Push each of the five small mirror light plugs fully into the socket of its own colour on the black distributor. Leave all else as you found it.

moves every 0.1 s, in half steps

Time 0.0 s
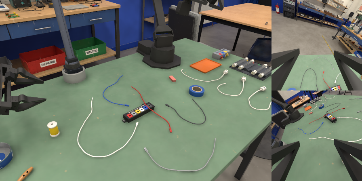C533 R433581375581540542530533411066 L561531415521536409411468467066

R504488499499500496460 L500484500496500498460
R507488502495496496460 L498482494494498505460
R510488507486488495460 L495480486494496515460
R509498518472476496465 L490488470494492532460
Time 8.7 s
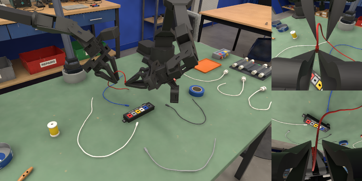C533 R486584393562577485524500597020 L492586391417552520524501597005

hold
hold
hold
hold
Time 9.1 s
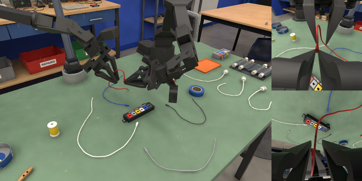C533 R486584393562577485524500597020 L492585392416550521524499597005

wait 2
R516472495
R521468492499500496500
R532460483499500498500
R539452476497500500500
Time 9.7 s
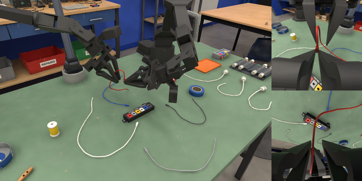C533 R487583392561577485523501597020 L492585392416550521524499597005

R540452473499500498500
R535456477500500497500
R526462485
R521466492
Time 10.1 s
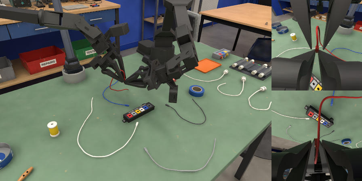C533 R492580389560579484523502597020 L492585392416550521524499597005

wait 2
R509472496
L503480490
R508470497
R504462499500502490500
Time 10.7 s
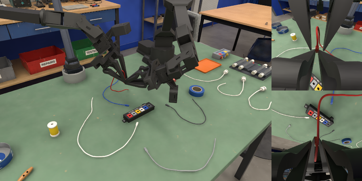C533 R492580389559579484523502597020 L492585392416550521524499597005

R502452503502502489500
R502448503500504487500
R499448506500504487500
R499448506
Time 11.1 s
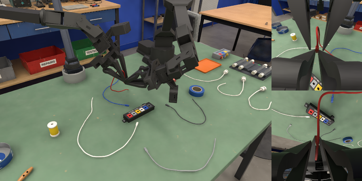C533 R493579389560578483526502597020 L492585392416550521524499597005

hold
hold
hold
R500452503502500489480
hold
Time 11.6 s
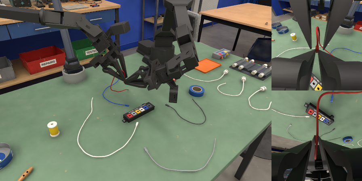C533 R492579389560578483526502597015 L492585392416550521524499597005

hold
hold
hold
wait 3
L503480490494498502511
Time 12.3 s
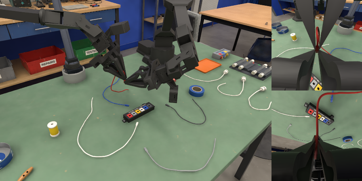C533 R492579389561578483526502597005 L492585392416550521524499597005

hold
hold
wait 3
L510480490
R502456503501500492500 L520480487494500502500
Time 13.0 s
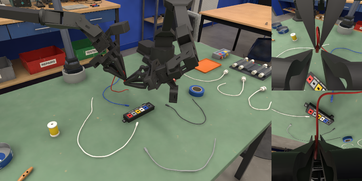C533 R492579389561578483526502597005 L492585391416550521523499597016

R507470502502506493500 L540474483492502499500
R510486500506516495500 L557470480485506496500
R515508496512532496500 L564468490472514489500
R517530492517546500500 L562470504458524481500
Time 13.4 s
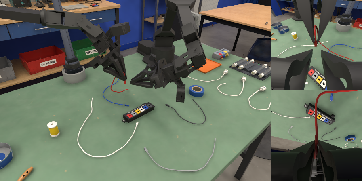C533 R493581388559578480534499594005 L498584390418553521527503596016

R516540485517560500500 L549480516446538471500
R516544478519568498500 L536482525434550464500
R517546470515566496500 L531490529433558463500
R518546464511560494500 L528496531436562460500
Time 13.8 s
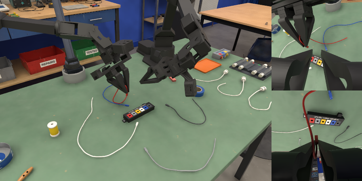C533 R494592385547583469565491575005 L507586393434572521551523583016

R524542465507544492500 L534496529439566461500
R526536468504528492500 L542494523441568461500
R523530473501514494500 L547490520444572462500
R516522481 L549486516447574459500
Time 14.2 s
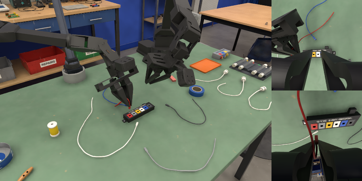C533 R496603381540584463579489561005 L513589398458589517582529549016

R510510490499504496500 L548478514450576460500
R508496494 L548470511453578460500
L548464507459576461500
L544462502463570463500
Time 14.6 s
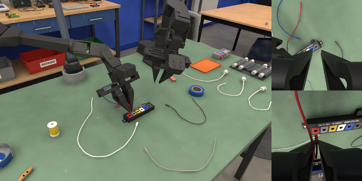C533 R496606380540584462579489560005 L521589400484598508599516503016

L534464499471554471500
L523466501479538478500
L512470499486522488500
hold
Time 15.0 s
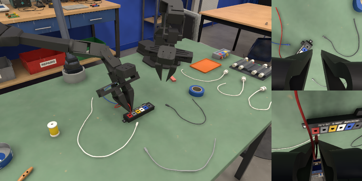C533 R496606380540584462579489560005 L526587400499600500597501478016

L499476498
hold
R506482498501500494500
R507470502501498492500
R508458507
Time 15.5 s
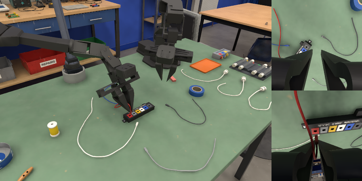C533 R496607380540584463579489560005 L527587400500600500597500476016

R507452510503498490500
R507452512
R507450512503496490500
R505450514
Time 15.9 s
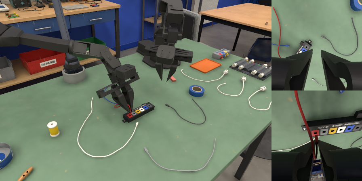C533 R496607380540584463579489560005 L527587400500600500597500476016

R507448512
hold
R509448508
hold
R509450506
R508464501500500493500
R509480498501500494500
R509484498
R509486498
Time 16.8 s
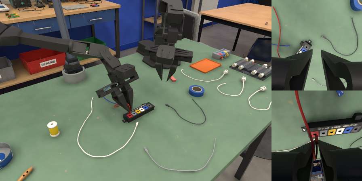C533 R496607381540584464579488561005 L527587400500600500597500476016

R508486494499502496500
R507486492
R504486489500502497500
R505482486500502497500
